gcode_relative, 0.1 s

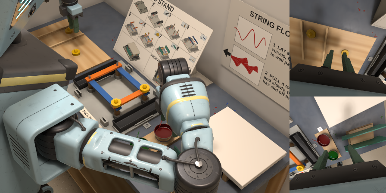R 394 -317 147, 0 0 -100, -33 -94 0, 62. L 545 365 103, 1 0 -100, -14 -99 0, 28. Base. Camera -193 -803 995, 51 51 -69, 71 -71 -1

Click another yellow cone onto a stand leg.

T2 G91 G1 X7.3 Y21.8 Z-1.7
